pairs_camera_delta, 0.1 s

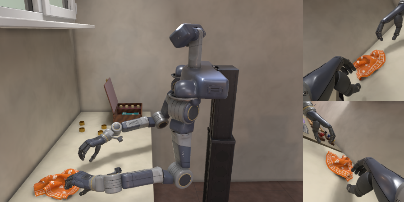R -354 317 1275, -41 91 -12, -60 -37 -71, 40, tips 14 20 125, 21 74 125, 4 74 125, -12 75 122, -28 77 109. L -331 390 1034, -50 72 48, 74 64 -19, 40, tips 15 -19 124, 21 -74 125, 4 -74 125, -12 -75 122, -27 -76 110. Base. Camera 1542, 0 -96 -29

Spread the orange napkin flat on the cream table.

R: position x=-2 y=+3 z=-1 grip=+1 thumb thumb_x=+0 thumb_y=+0 thumb_z=+0 index index_x=+0 index_y=+0 index_z=+0 middle middle_x=+0 middle_y=+0 middle_z=+0 ring ring_x=+0 ring_y=+0 ring_z=+0 little little_x=+0 little_y=+0 little_z=+0 | L: position x=-3 y=+2 z=+2 rotation rx=+0.2 ry=-1.3 rz=-0.2 thumb thumb_x=+0 thumb_y=+0 thumb_z=+0 little little_x=+0 little_y=+0 little_z=+0 | base forward=+0 left=+0 turn_left=+0.0
